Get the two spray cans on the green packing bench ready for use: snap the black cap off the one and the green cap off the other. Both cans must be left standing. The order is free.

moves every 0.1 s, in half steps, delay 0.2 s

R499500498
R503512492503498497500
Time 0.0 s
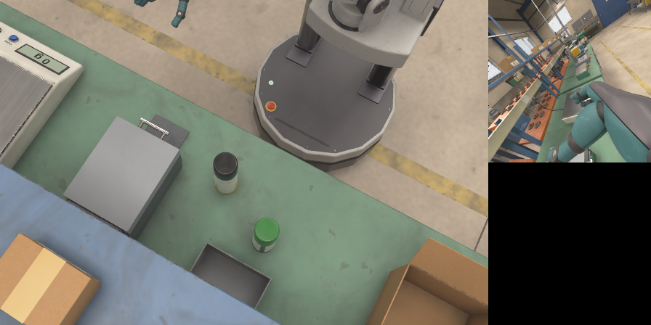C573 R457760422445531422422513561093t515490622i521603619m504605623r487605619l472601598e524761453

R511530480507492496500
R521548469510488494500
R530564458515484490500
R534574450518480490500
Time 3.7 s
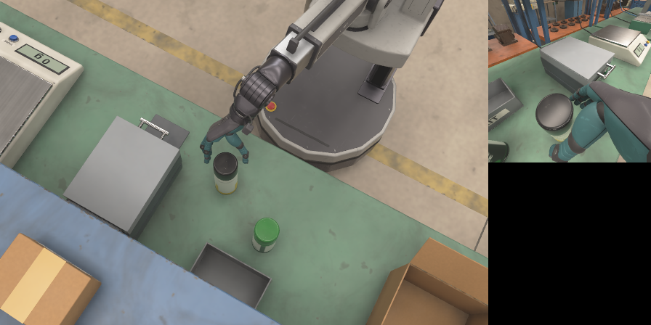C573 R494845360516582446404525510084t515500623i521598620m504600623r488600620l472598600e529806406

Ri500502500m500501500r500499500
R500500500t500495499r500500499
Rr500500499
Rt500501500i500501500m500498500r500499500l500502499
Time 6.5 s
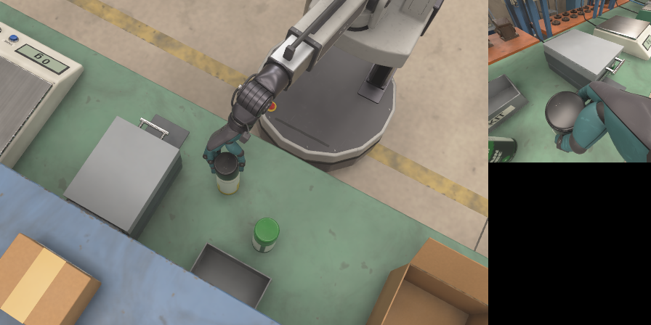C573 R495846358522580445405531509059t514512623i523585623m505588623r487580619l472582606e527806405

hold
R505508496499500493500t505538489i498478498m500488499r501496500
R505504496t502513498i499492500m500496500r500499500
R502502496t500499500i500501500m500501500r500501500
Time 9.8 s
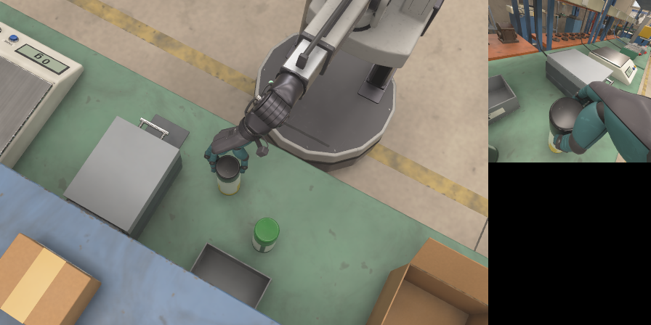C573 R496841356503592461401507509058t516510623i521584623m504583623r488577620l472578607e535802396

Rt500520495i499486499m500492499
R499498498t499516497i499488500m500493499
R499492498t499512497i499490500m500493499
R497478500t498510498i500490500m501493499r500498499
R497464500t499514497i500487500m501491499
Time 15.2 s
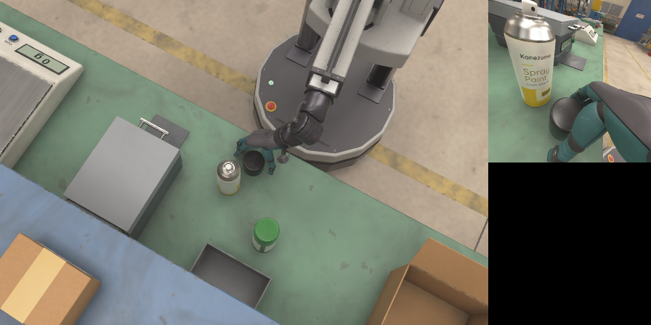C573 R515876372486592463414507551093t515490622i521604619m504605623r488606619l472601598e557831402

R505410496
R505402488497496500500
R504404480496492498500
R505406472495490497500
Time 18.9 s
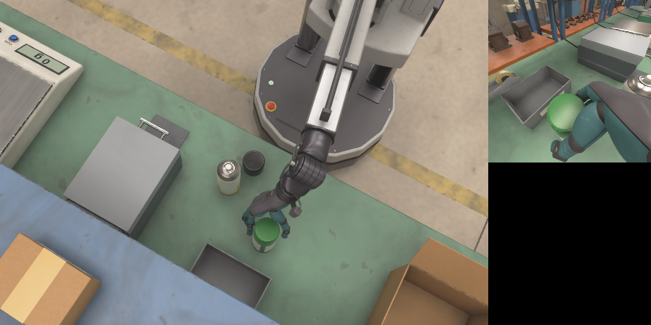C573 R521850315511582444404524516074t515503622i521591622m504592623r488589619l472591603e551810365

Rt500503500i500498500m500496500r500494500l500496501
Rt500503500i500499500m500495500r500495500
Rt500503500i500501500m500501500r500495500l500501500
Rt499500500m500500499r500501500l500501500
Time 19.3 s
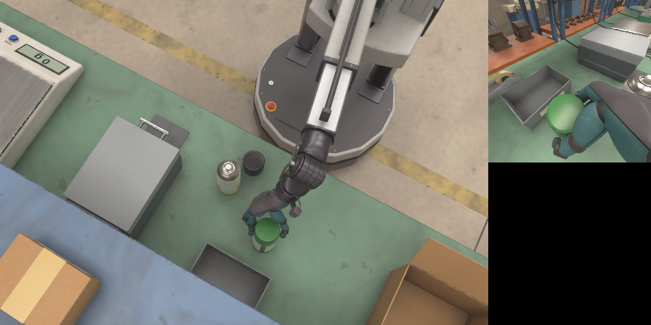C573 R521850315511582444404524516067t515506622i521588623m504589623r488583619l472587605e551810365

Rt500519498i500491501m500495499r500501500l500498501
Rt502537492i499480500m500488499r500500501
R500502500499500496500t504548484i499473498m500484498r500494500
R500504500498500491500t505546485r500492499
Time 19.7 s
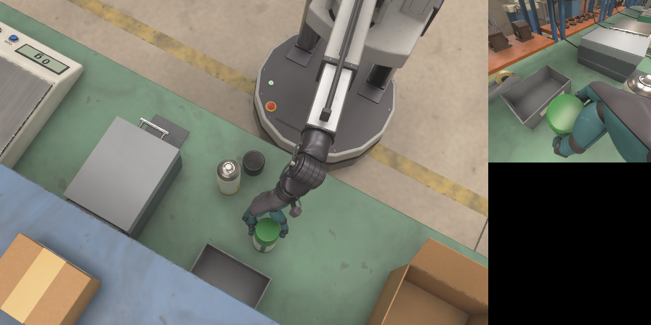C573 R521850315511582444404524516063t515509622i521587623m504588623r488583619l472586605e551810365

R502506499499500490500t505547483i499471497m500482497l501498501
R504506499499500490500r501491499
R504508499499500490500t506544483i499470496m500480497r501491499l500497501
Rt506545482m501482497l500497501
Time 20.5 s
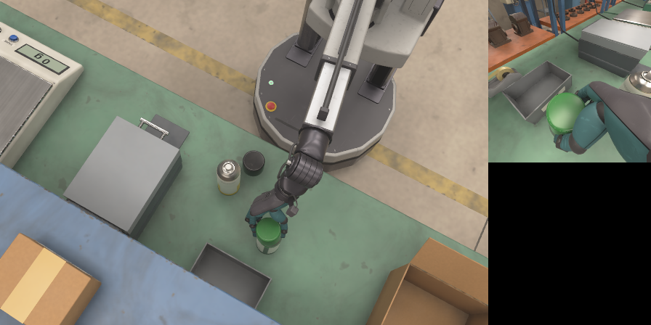C573 R522851315518580443407532515056t516512623i523583623m505583622r488576619l472580607e549809365

R499508498r500499500
Rr500493499
hold
Rr500499500
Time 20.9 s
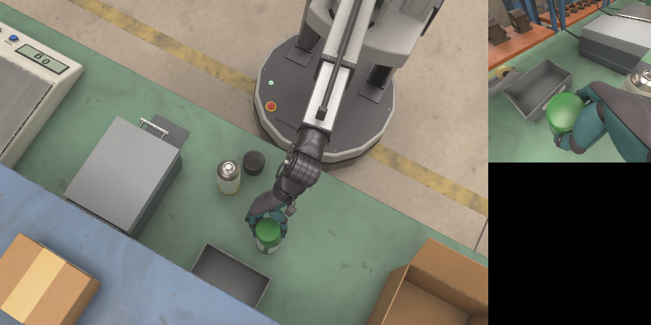C573 R522851315520580443407534515056t516512623i522584623m504584622r488578619l472580607e548809365

Rt503540487i498478498m500489498r500502500
R499506498t501514498i499493500m500496500r500501500
R499504498t500499500i500499500m500500501
R499500498i501500500m500500501l500501500
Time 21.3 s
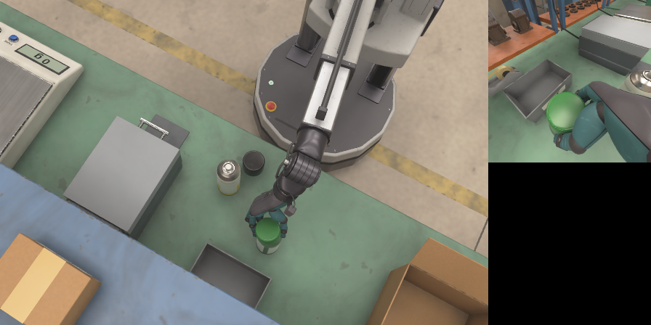C573 R522851315520580443407534515057t516512623i522585623m504584622r487578619l472580607e548809365

R497496497500500500500t499500500i500501500m500500499r500501500l500502500
R499490496507500508500m500500499
R499484496513498518500t500499499i499502500m500503499r500503500l500503499
R499482493515496521500t500495499i499505499m500506500r500509500l500507498
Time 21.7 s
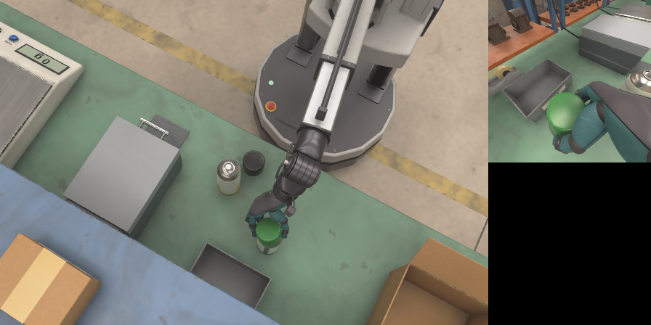C573 R522850315518581445407532516062t515509623i523587623m504585622r487578619l472582606e549808364

R501484492517496523500t500490499i499509499m500509501r500513500l500509497
R501486492517498523500t500490499i499510498m500511501r500514500l500509497
R501486492517498520500t500493499i499508498m500510500r500511500l500508497
R499492496510498512500t500497500i500503499m500506500l500506498
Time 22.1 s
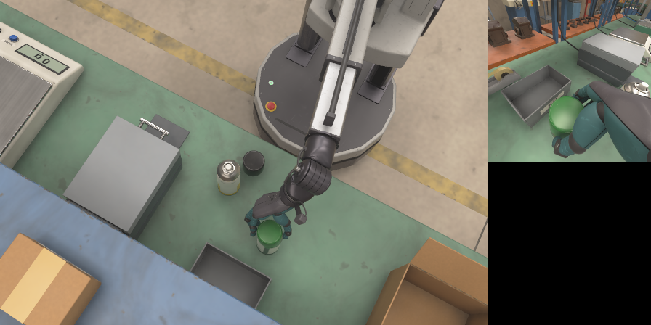C573 R522847314507589455403516516076t516502622i522594622m504593623r487589619l472589604e555805358

Ri499500500m500501500
Ri500498500
Ri500498501m500497500
Rt500502500i500501500r500498500l500499501
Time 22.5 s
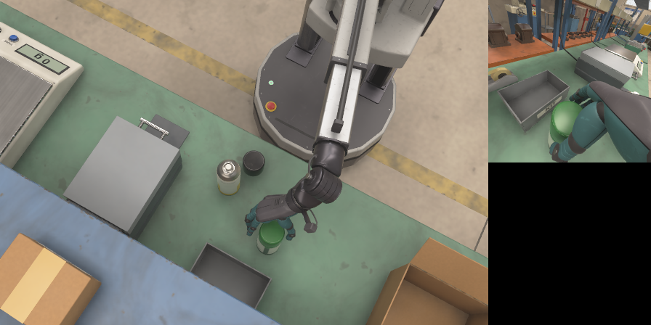C573 R522846313500592460402507516086t515498622i521598621m504600623r487597619l472596601e557805355

R499500498t500505500i500499501m500495500r500494500l500496502
R500500497t500508500i500495501m500493500r500491500l500493503
R503500497t499511500i500491502m500490500r500489500l500491503
Rt499511500i500490502m500489500r500489500l500491503
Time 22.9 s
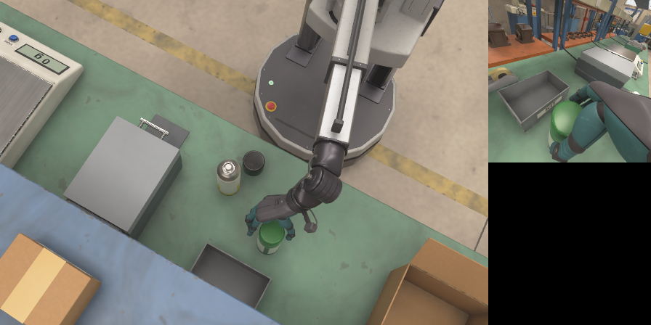C573 R523846313500592460402507516078t516502622i521596621m504594623r487591619l472592603e558805355

Rt500509500i500491501m500489500r500495500l500497501
R497500500t500498500i500496500m500495500r500496500l500499500
Rt500505500i500497501m500499500r501500500l500499500
Rt501526496i500489501m500494499
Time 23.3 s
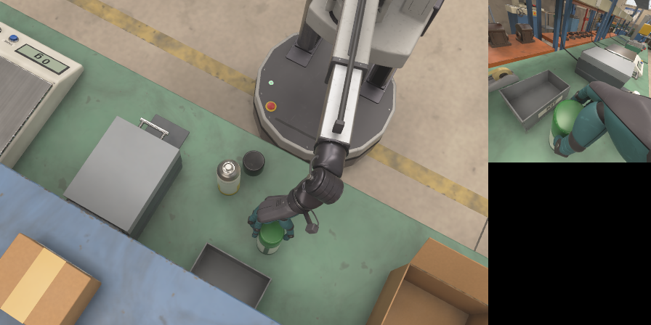C573 R523846313500592460402507516063t515508622i521586623m504585623r487582619l472586605e558805355

Rt503544488i499477499m500489498r500501500
Rt504546485i499473498m500486497
R497496500t504548483i499471497m500483497r500499500l500499501
R497490500i500472496m500483497r500496500l500496501
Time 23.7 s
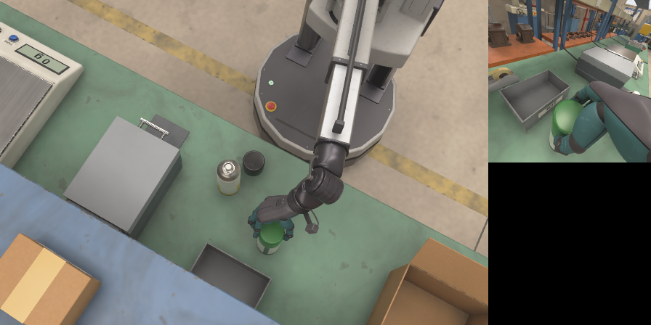C573 R523846313501592460402508516059t515510622i521584623m504585623r488582619l472584605e558805355

R497476500t505548482
R498466501
R498456501t505547482i499475497r500494499
R497454500t503543485i499478498m500484498
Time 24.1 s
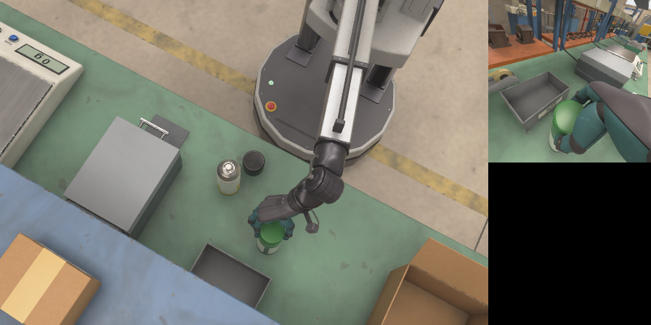C573 R523841313500592460402507516058t515511623i521582623m504585623r487581619l472580606e558801355

R497470500t502538488i499481498m501486498
Rt501534491i499482499m501487499r501496500
Rt500531491i499483499m501488498r501497500
Rt499528493i499485500
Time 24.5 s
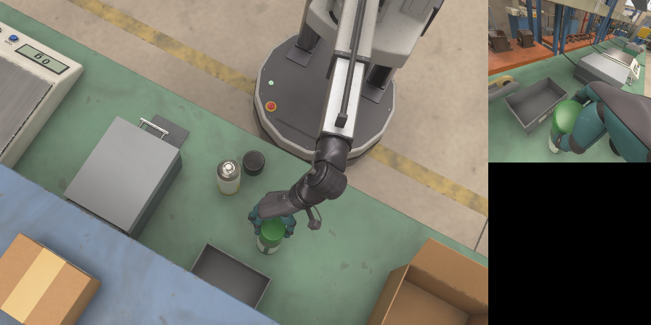C573 R523834313500592460402507516058t516511623i521583623m504585623r487579619l472580607e558795355

R500500503t499527494m501489499
R503500521t499526494r500497500
R508500546t499531492i500482499m501487499
R514500572t501538488i500479498m500486497r500496500
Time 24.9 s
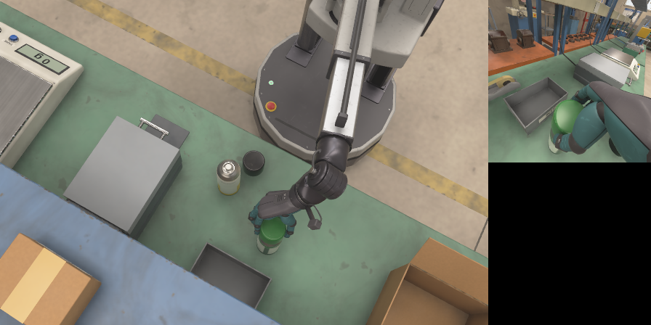C573 R523834313500592460402507516059t516510623i521584623m504585623r487580619l472580607e558795356

R519504587t502544485i499476497m500484497r501495499
R517522588t503545484r501494499
R516544576t502542486i499479498
R509568547t501538488i499481498m501486497r501496500
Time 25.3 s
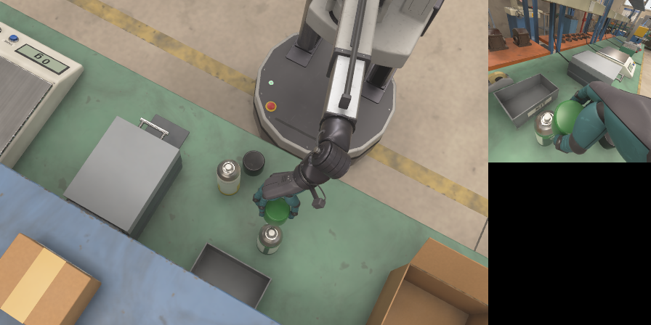C573 R527835330500592460402507516058t515510623i521582623m504584623r487579619l472580607e562798374

R504586523t500534490i499483499m501487498
R501594507t500530492i499485499m501488498r501497500
R498596501t500527493i499486499m501488498
R497596500t499526494i499486500m501489499r500497500
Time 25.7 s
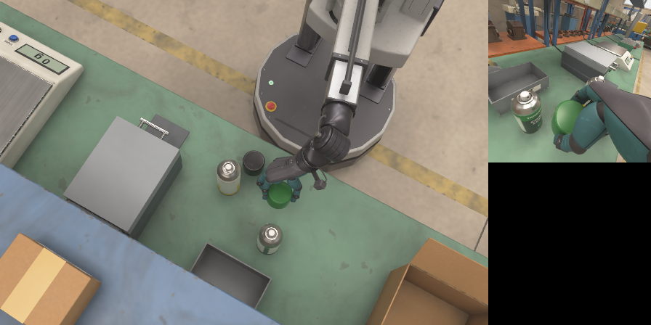C573 R529851339500592460402507516058t515511623i521583623m504585623r488580620l472580607e564813381

R497592500t499524494i499487500
R498572501t499523495
R498548501t500530492i499482499m501487498
R498530501t501540487i499476498m501484497r501495499
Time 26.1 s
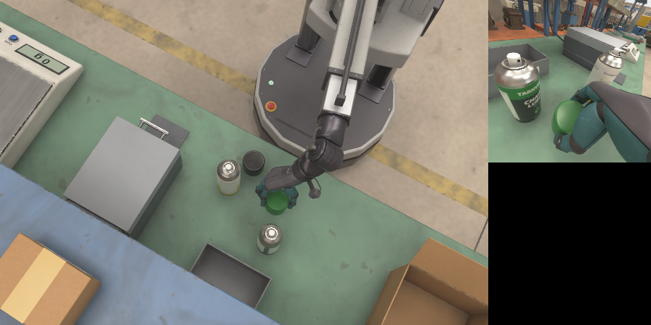C573 R529872339500592460402507516059t515511623i521584623m504586623r487580620l472580607e564829382

R499520498t502544484i499474497m501482497r501494499
Rt503545484
hold
R498502501t502543485i498476497m500483497
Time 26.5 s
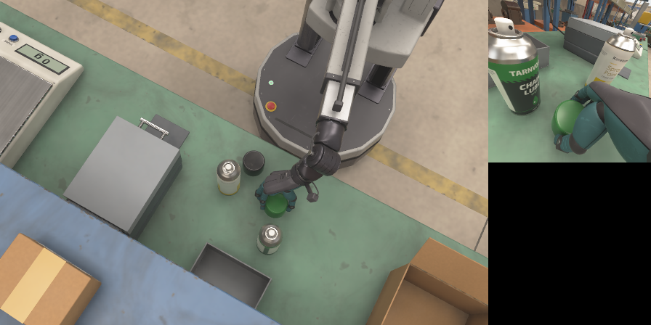C573 R529878339500592460402507516058t515511623i522583623m504585623r487580619l472580607e564833381

Rt502540487i498478498m500484498
Rt500529493i499484499m500489498r501496500
Rt500510499i500495500m501496500r500499500
Rt499500500i501500500m501500500r500501500
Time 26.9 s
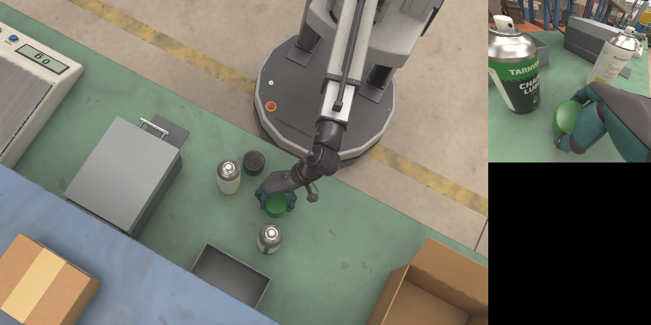C573 R529878339501592460402507516058t515511623i521583623m504585623r487580619l472580607e564832382

Rt499499500m501501500l500501500
Ri500501500m500501500r500501500l500502500
Rt500501500m500501500r500501500
Rt500499500i499503500m500503500r500503500l500503499
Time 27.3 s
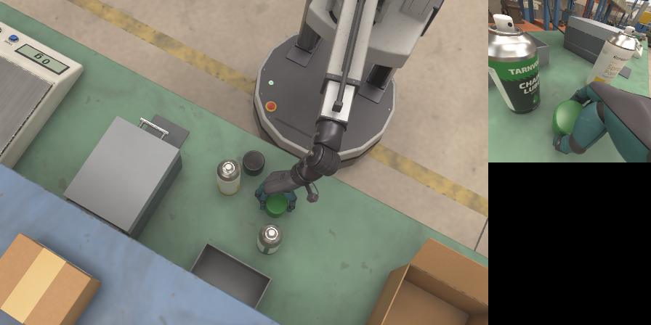C573 R529878339501592460402508516062t515508623i523584623m505586623r487581619l472581607e564833382

Rt500494499i499507499m500506500r500509500l501505498
Rt500490498i499510498m500509500r500512500l500508497
Rt500491499i499510498m500511500r500511500l500511496
Rt500492500i500510498m500511500r500512500l500510496
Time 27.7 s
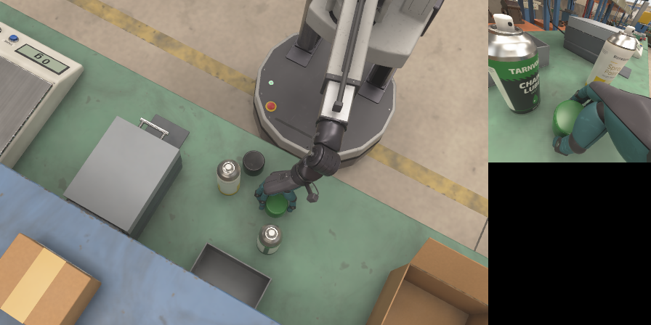C573 R529878339500592460402507516070t515505623i522590622m504591623r487587620l472585605e564833382

Rt500492501i500509498m500509500r500509500l500508496
Rt500492500r500507501l500508496
hold
hold
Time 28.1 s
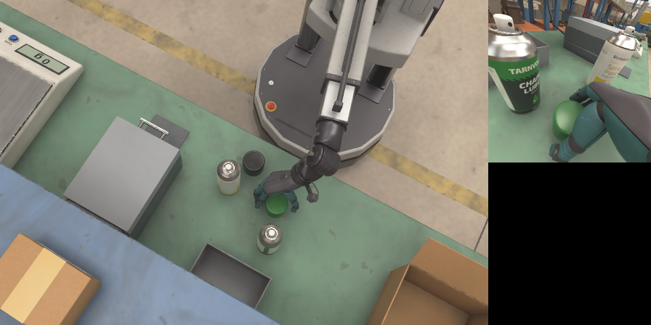C573 R529878339500592460402507516093t515492622i521603619m504604623r487602620l472598600e564833382

Rr500503499
R497496500r500504498
R497478503
R500456506r500501500
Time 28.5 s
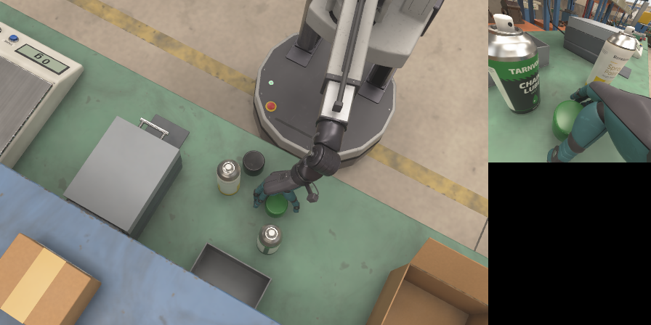C573 R529878339500592460402507516093t515490622i521604619m504605623r487604620l472601598e564832382

R499432508
R499416511
R500410513
R502408514
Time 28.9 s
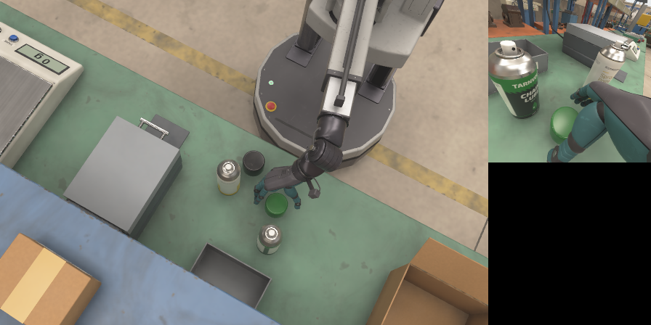C573 R529866340500592460402508516093t515490622i521604619m504605623r487606619l472602598e564821383

R500408516
R499410517
R500410516
R500412516
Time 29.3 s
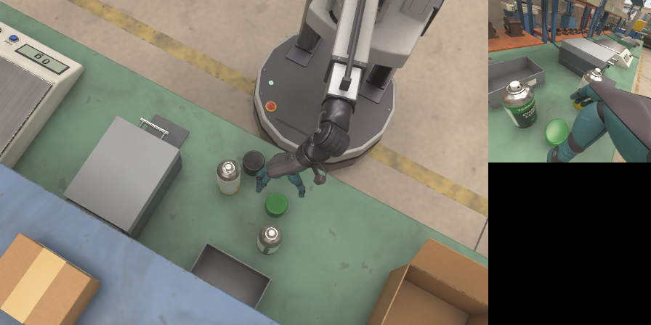C573 R530844344500592460402508516093t515490622i521604619m504605623r487606620l472602598e565804386

R499432511
R498456507
R497478503
hold
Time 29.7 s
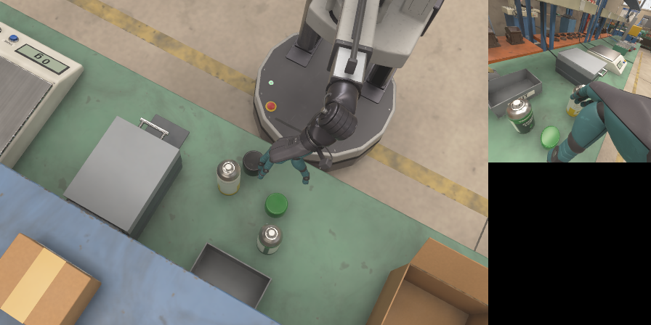C573 R531829347500592460402507516093t515490622i521604619m504605623r487606620l472602598e565792388

hold
hold
hold
hold
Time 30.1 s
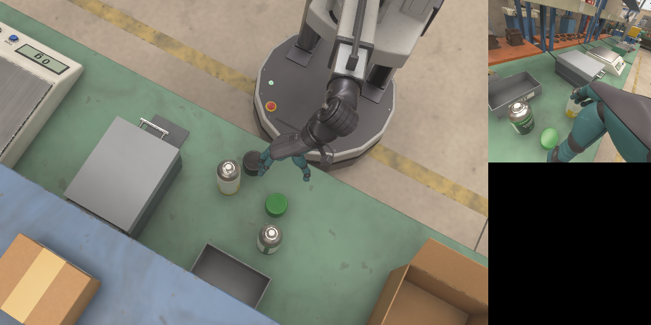C573 R531828347500592460402507516093t515490622i521604619m504605623r487606620l472602598e565791388

hold
hold
hold
hold
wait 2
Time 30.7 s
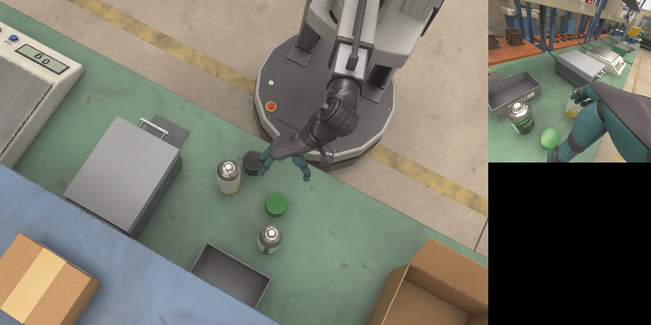C573 R531828347500592460402507516093t515490622i521604619m504605623r487606620l472602598e565791388

hold
hold
hold
hold
hold
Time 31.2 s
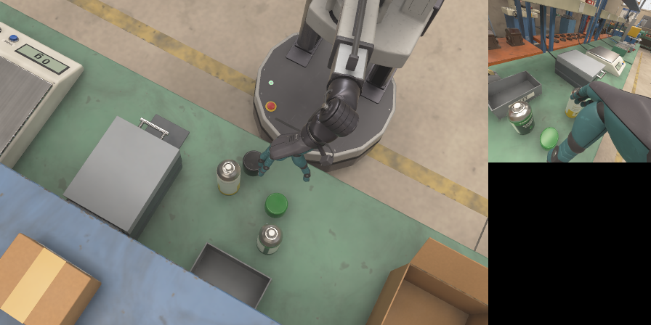C573 R531828347500592460402507516093t515490622i521604619m504605623r487606620l472602598e565791388

done
